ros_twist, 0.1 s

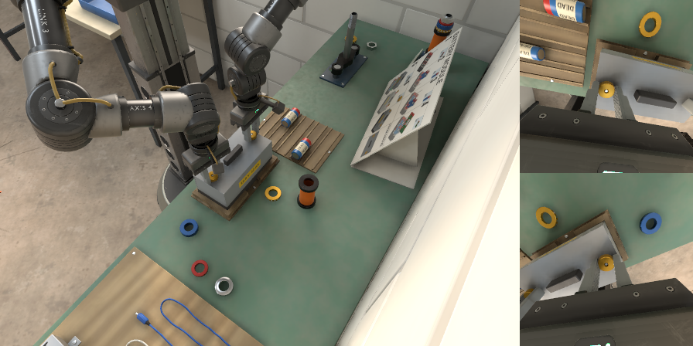R 422 -213 922, 0 0 -100, -6 -100 0, 25. L 392 -40 923, 0 0 -100, 16 -99 0, 27. Base. Camera 926 -483 1708, -43 38 -82, 70 71 -4

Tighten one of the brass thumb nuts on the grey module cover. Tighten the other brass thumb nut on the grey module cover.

right_twist: {linear: {x: 0.000, y: 0.000, z: 0.000}, angular: {x: 0.00, y: 0.00, z: -0.09}}
right_gripper: {position: 0.036}
left_twist: {linear: {x: 0.000, y: 0.000, z: 0.000}, angular: {x: -0.02, y: -0.03, z: -0.09}}
left_gripper: {position: 0.042}
cmd_vel: {linear: {x: 0.000, y: 0.000}, angular: {z: 0.00}}
